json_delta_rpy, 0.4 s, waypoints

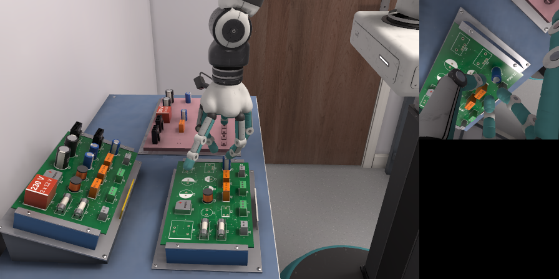R 464 155 86, 3 7 -100, -96 30 -1, 25, tips 0 -20 146, 111 -36 131, 12 16 146, -12 16 146, -109 -36 132. Base. Camera 454 846 516, 5 -86 -51, -100 -5 -1

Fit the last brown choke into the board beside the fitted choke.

{"arm": {"position": {"x": 13.3, "y": -71.8, "z": -7.3}, "rotation": {"roll": -0.9, "pitch": 0.3, "yaw": -31.2}, "thumb": {"thumb_x": 0.0, "thumb_y": 0.4, "thumb_z": 0.0}, "index": {"index_x": 1.2, "index_y": -0.4, "index_z": -1.5}, "middle": {"middle_x": 0.1, "middle_y": 0.0, "middle_z": 0.1}, "ring": {"ring_x": 0.2, "ring_y": 0.1, "ring_z": 0.1}, "little": {"little_x": -3.7, "little_y": -1.0, "little_z": -3.8}}, "base": {"forward": -0.1, "left": -0.2, "turn_left": 0.0}}
